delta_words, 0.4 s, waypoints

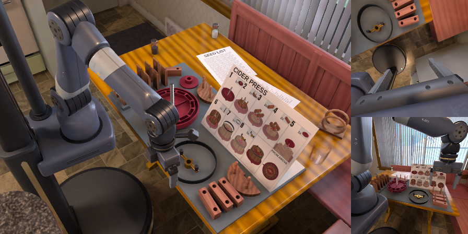R -37 815 546, 0 100 -1, 47 -1 -88, 101. Base. Camera 1862, 0 73 68, 100 0 0

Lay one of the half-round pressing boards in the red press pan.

R right 132 up 3 away 61 tipaway 1 ccw 1 B500500500
